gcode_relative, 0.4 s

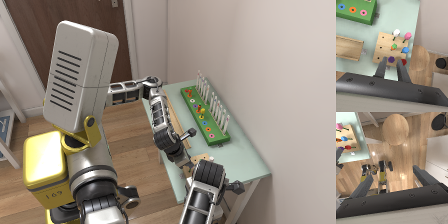R 298 -286 261, 0 0 -100, 0 -100 0, 110. L 395 -39 113, 49 -3 -87, -7 -100 0, 27. Base. Camera 114 -502 947, 26 64 -72, 93 -37 1

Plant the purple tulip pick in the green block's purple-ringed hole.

T2 G91 G1 X7.2 Y-0.7 Z-29.1
